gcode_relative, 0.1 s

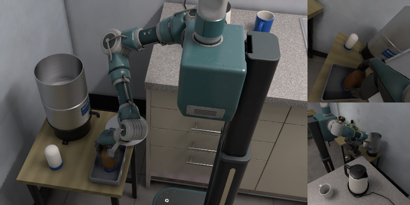R 353 27 89, 0 0 -100, 92 -38 0, 48, tips 16 15 125, 24 79 126, 7 77 125, -10 43 56, -22 42 51. Base. Camera 84 771 1189, 9 -68 -72, -99 -15 2

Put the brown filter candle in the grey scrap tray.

G91 G1 X1.0 Y0.2 Z18.5 A0.0 B0.0 C0.0 S53.8
M100 (thumb) 0.0 -3.4 0.0
M100 (index) -0.1 2.3 0.0
M100 (middle) 0.0 2.4 0.0
M100 (ring) 0.1 -0.3 1.4
